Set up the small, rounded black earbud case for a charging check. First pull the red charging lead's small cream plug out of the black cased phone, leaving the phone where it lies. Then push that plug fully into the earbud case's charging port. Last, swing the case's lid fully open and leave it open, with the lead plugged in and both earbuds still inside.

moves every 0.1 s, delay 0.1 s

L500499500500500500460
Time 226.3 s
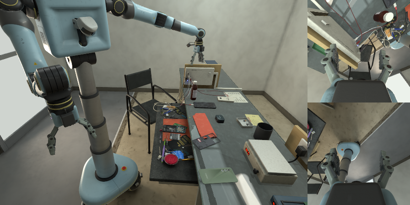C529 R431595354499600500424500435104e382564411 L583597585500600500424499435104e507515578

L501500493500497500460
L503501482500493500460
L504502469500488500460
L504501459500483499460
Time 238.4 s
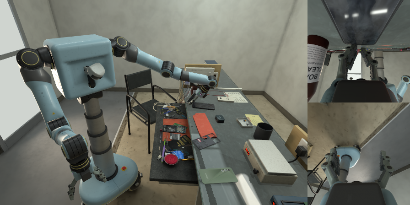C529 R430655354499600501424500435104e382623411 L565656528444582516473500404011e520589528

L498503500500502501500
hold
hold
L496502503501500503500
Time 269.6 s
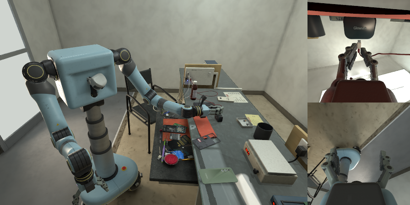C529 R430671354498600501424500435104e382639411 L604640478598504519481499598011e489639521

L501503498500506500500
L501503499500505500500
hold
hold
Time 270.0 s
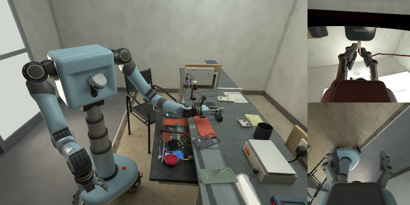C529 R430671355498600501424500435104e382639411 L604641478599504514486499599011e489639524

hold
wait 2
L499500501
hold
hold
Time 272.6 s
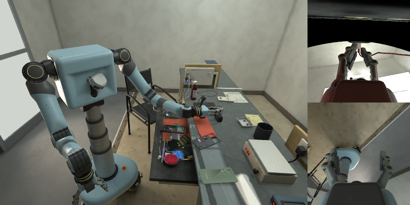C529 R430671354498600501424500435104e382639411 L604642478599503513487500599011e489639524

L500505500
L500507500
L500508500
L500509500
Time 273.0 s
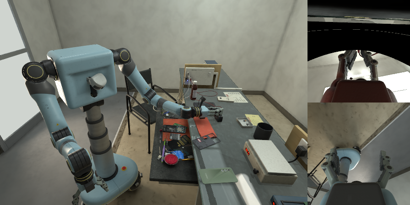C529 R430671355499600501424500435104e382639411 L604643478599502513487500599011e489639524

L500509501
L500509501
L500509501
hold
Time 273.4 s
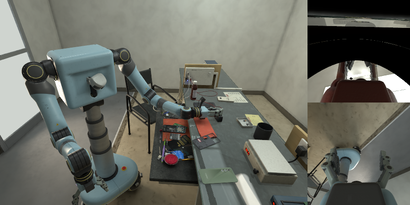C529 R430671354499600501424500435104e382639411 L604644478599502513487500599011e488639524

hold
hold
L500508501
L500509501
L500511501
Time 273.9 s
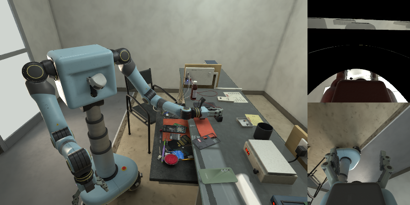C529 R430671354499600501424500435104e382639411 L604644478599502513487500599011e488639524

L500512501
L500513501
L500514501
hold
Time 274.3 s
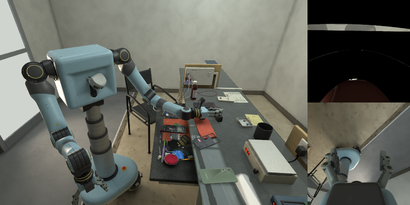C529 R430671355499600501424500435104e382639411 L604644478599501513487500599011e488639523

hold
L500504501500499505500
L499494502499497508500
L496491505497491514500
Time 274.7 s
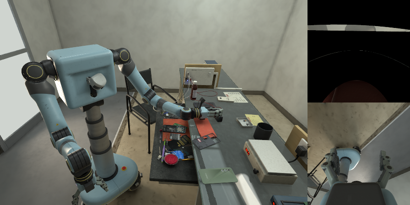C529 R430671355499600501424500435104e382639411 L604644478599502514486500599011e488639523

L493490506495484519500
L491496505493480521500
L492501505492477521500
L492503506491476519500
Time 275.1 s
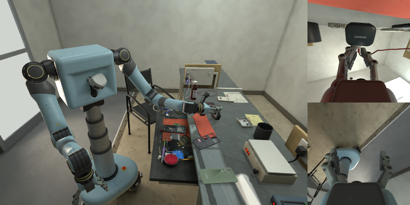C529 R430671354498600501424500435104e382639411 L601641480591527531468501595011e492637517

L491502506490475517500
L491502505489475516500
L491502504488474515500
L491502504487474514500
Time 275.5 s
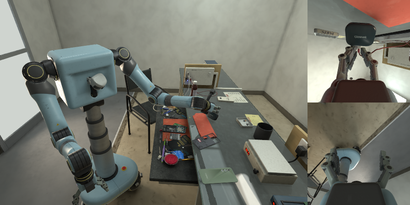C529 R430671354498600501424499435104e382639411 L598643482566553552438501578011e501627503

L491502504486474512500
L492502504485475510500
L493502503485474508500
L493503502484474507500
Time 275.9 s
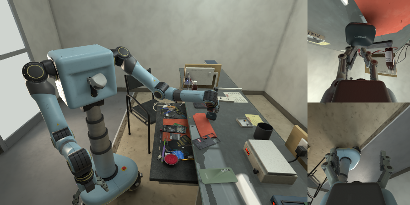C529 R430671354498600501424499435104e382639411 L595644484534573559413501550011e510612495

L493503501484474505500
L494502502484474503500
L495502501485473502500
L496502501485473500500
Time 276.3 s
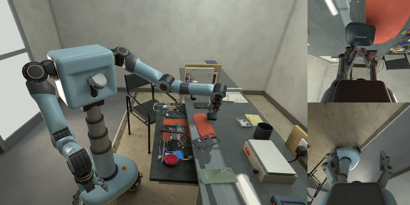C529 R430671354498600501424500435104e382639411 L592646484507587548401501513011e518599494

L496503501486473499500
L497503501487472497500
L498503501487472496500
L499503500488472496500
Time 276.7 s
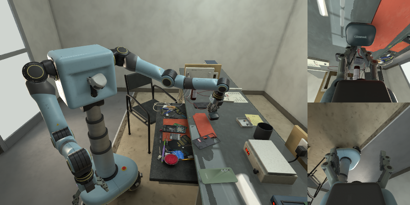C529 R430671354498600501424500435104e382639411 L590647485492595530404501473011e521594499

L500503501490471495500
L501503501491471494500
L500504501492471494500
L501504501494471494500
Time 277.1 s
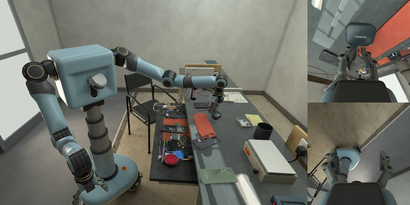C529 R430671354498600501424500435104e382639411 L590648484492599511423501436011e522599508

L502505501495470494500
L502505500496470494500
L502505501497470495500
L502505501498472497500
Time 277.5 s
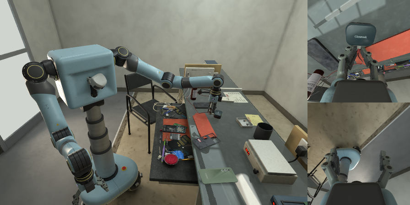C529 R430671354498600501424500435104e382639411 L591651485498600502457501409011e520605515

L503506501499474498500
L502511501499480498500
L501515500500487498500
L500513500500494499500
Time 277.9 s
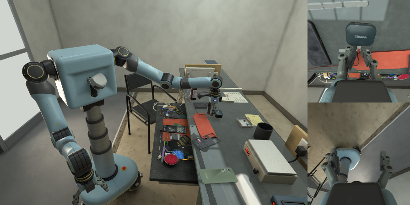C529 R430671354498600501424500435104e382639411 L592654485501600500493500400011e519607517

L500508500500498500511
L500504501
hold
hold
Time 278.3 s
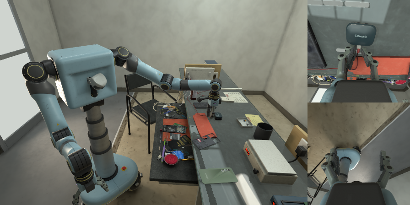C529 R430671354498600501424500435104e382639411 L592658485501600500499500400020e519608517

L499499500
hold
hold
hold
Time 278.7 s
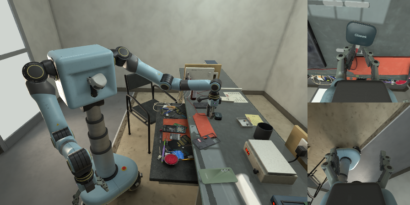C529 R430671354498600501424500435104e382639411 L592658485502600500499500400022e519608517

L500493501500500497500
L499486501500500493540
L498479500500500489540
L499477499499500486540
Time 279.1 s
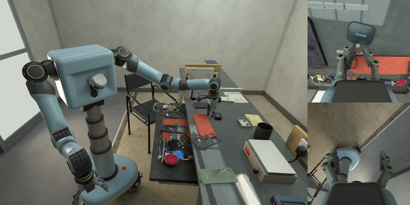C529 R430671354498600501424500435104e382639411 L592655485506600500499500400023e518610520

L502481500499500485540
L506488500500500484540
L508493500500500484500
L508493499499501484500
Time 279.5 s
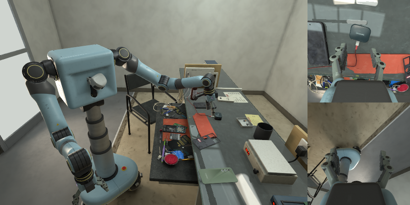C529 R430671355498600501424500435104e382639411 L593648485528596500499501400072e514615528

L507494500499501486500
L506495500499500489500
L504496500500500492500
L503497500500500494500
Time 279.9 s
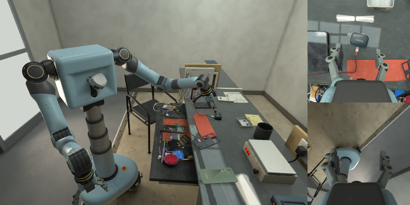C529 R430671355498600501424500435104e382639411 L596646485546589499499500400084e511618534

hold
hold
hold
hold
L502502500500503499494
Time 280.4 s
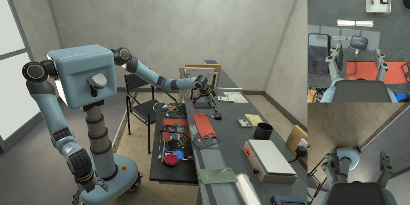C529 R430671354498600501424500435104e382639411 L597645485551586499499500400084e511619535

L504504500500507499500
L507507501500511500500
L509509501500513500495
L507512500500511500500
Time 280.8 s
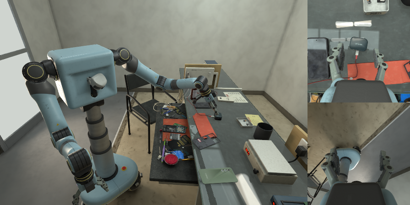C529 R430671354498600501424500435104e382639411 L599647485551586495490500401078e511619537

L505513500500507499500
L502511500499504499500
L500508500
L500504501500500500500
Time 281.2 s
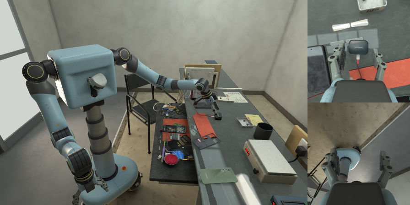C529 R430671354498600501424500435104e382639411 L601652485551585489478500402073e510619539

hold
hold
L499499500500500500484
hold
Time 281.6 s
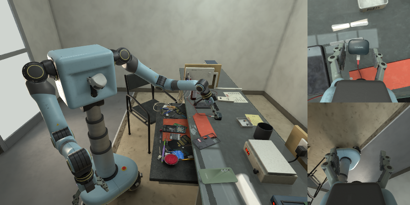C529 R430671354498600501424500435104e382639411 L601653485551585489478500402073e510619539

hold
hold
hold
hold
L501498500501500504497
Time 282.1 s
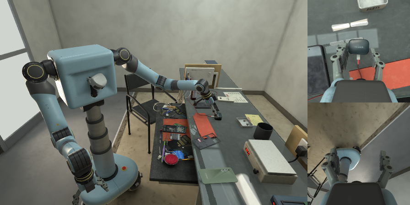C529 R430671354498600501424500435104e382639411 L601653485551585488478500403059e510619539

L502497500502500508500
L502496500503500513500
L502496500504500516500
L503495500505499518500
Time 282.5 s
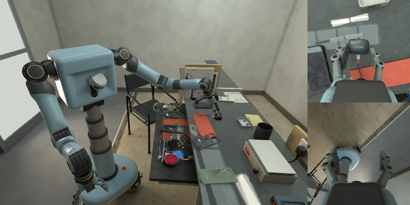C529 R430671354498600501424499435104e382639411 L602652485541591491478500403059e513616533

L503495499505499519500
L503495499504500518500
L502496499504500515500
L501497500503500509500
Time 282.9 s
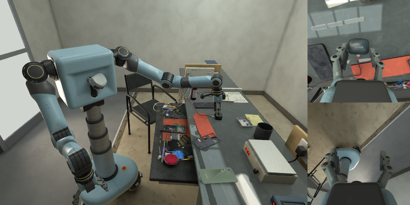C529 R430671354498600501424499435104e382639411 L603651485515599496478499402059e521603516

hold
L500499501
hold
hold
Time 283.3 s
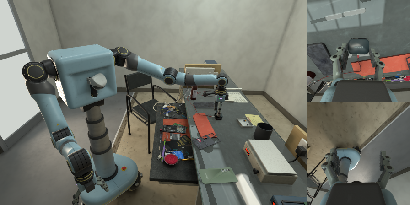C529 R430671355498600501424499435104e382639411 L604650485507600498478500403059e524595510

L500500500500500500512
hold
L500499500
hold
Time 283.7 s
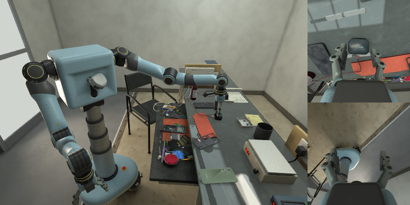C529 R430671354498600501424500435104e382639411 L604650485507600498478500403071e524595510

L498500501499500497500
L492502501498500492500
L486503502497500488500
L482503502497500486500
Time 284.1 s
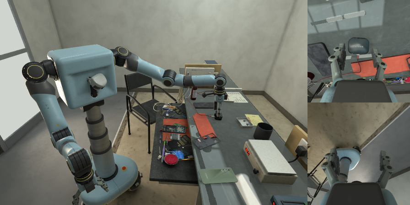C529 R430671354498600501424500435104e382639411 L603650485512599497478500402072e522602515

L481503501496500485500
L481504500496500485500
L481504500496501486500
L483503500496501487500
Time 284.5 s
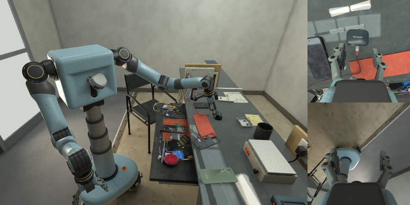C529 R430671354498600501424500435104e382639411 L595652485534594494479501402072e513617534

L487502500496501490500
hold
L498500500
hold
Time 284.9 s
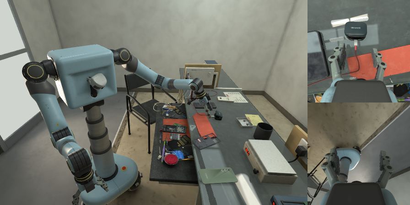C529 R430671355498600501424500435104e382639411 L590653486547588490478500403072e508620545

L499499500500500500460
L500499501500500500460
L500500500500500500460
L500500500500500500460
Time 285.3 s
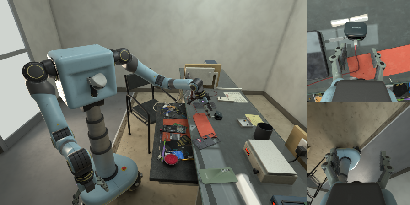C529 R430671355498600501424500435104e382639411 L590653485546588489478500403061e508620546

L499499500500500500465
hold
hold
L500500500
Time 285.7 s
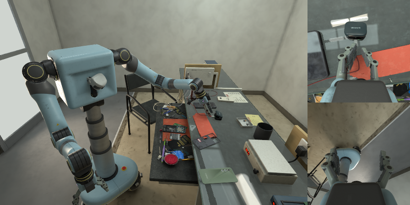C529 R430671355498600501424500435104e382639411 L590653485546588489478500403013e508620546

L504502499
L511506497
L513504497
L509497498
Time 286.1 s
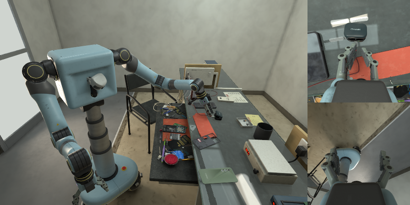C529 R430671355498600501424500435104e382639411 L592654485546588489478500403013e508620543

L507489499
L507486499
L510487498
L512489498
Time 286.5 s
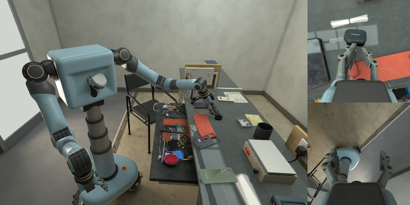C529 R430671355498600501424499435104e382639411 L596651484546588489478500403013e510619540

L513491497
L513494497
L513496497
L512498497
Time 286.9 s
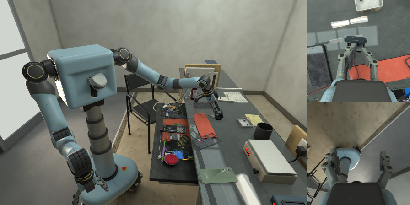C529 R430671354498600501424499435104e382639411 L601648483546588489478500403013e513617535

L511499498
L508500498
L505501499
L503501499
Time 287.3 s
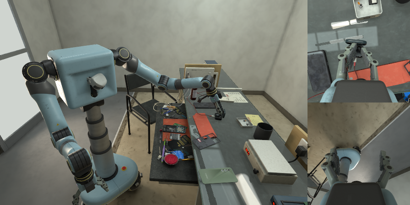C529 R430671354498600501424499435104e382639411 L606647482546588489478500403013e514615530

hold
hold
L500499500
hold
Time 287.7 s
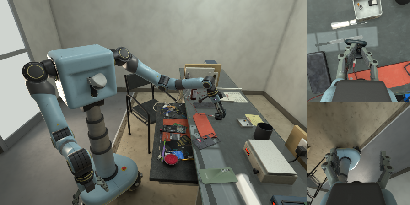C529 R430671354498600501424500435104e382639411 L607648482546588489478500403013e515615529

hold
hold
L492493502500500501500
L483485504501500502540
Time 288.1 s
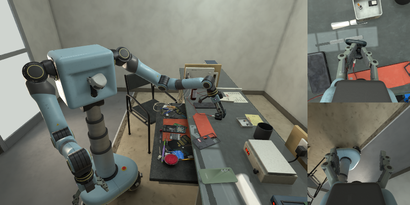C529 R430671354498600501424500435104e382639411 L607648482546588489478500403013e515615529

L474473507501500505540
L469466508502500508540
L471467507502500509540
L476472505502500509540
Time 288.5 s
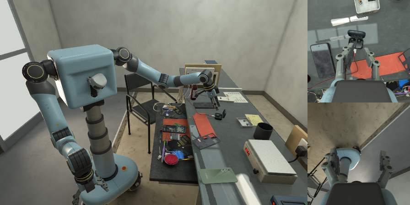C529 R430671355498600501424500435104e382639411 L597638484541591491478500402034e515613535

L483479504502500508540
L488485503501500506540
L494492502501500503528
hold
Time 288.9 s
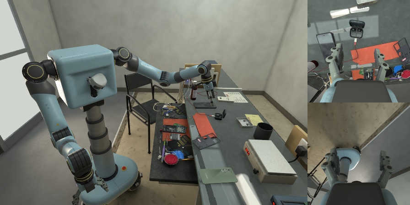C529 R430671354498600501424500435104e382639411 L590629485532595493478500402090e517609536

L499499500500500501500
hold
hold
hold
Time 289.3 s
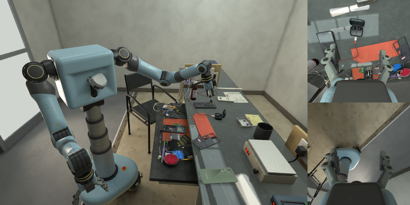C529 R430671354498600501424500435104e382639411 L589628485530595493478500402104e517609535

hold
hold
hold
hold
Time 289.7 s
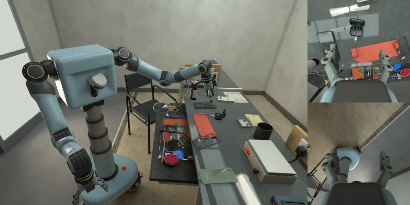C529 R430671354498600501424500435104e382639411 L589628485530595493478500402104e518609535

hold
hold
hold
hold
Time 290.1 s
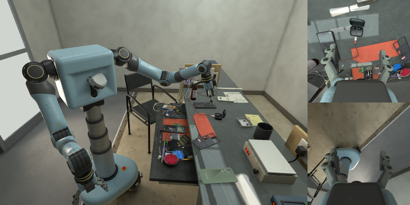C529 R430671354498600501424500435104e382639411 L589628485530595493478500402104e518609535

done
